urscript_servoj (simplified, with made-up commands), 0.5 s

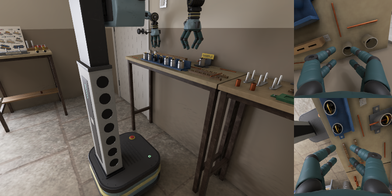R joints 116 50 -125 125 -84 69 -92, 384 -173 961, 0 1 -100, 94 -33 -1, 32, tips 19 -24 131, 19 24 131, -19 24 131, -19 -24 131. L joints 87 56 -101 80 -89 72 95, 547 346 911, 8 -3 -100, 33 95 -1, 33, tips 19 25 131, 19 -25 131, -19 -25 131, -19 25 131. Torso joints 728. Base. Camera -314 -755 1063, 51 74 -43, 82 -57 -1
right: servoj([2.0296, 0.8690, -2.1812, 2.1778, -1.4606, 1.1985, -1.6092])
right: rq_move(182)
right: set_thumb([0.019, -0.024, 0.131])
right: set_index([0.019, 0.024, 0.131])
right: set_middle([-0.019, 0.024, 0.131])
right: set_ring([-0.019, -0.024, 0.131])
left: servoj([1.5202, 0.9799, -1.7611, 1.4000, -1.5602, 1.2507, 1.6604])
left: rq_move(179)
left: set_thumb([0.019, 0.025, 0.131])
left: set_index([0.019, -0.025, 0.131])
left: set_middle([-0.019, -0.025, 0.131])
left: set_ring([-0.019, 0.025, 0.131])
set_torso([0.728])
set_base([0.000, 0.000, 0.0000])

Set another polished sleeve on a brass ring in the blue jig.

right: set_index([0.019, 0.023, 0.131])
right: set_middle([-0.019, 0.024, 0.130])
left: servoj([1.4726, 0.9260, -1.7619, 1.2744, -1.5526, 1.2047, 1.5672])
set_base([0.000, 0.000, -0.0002])
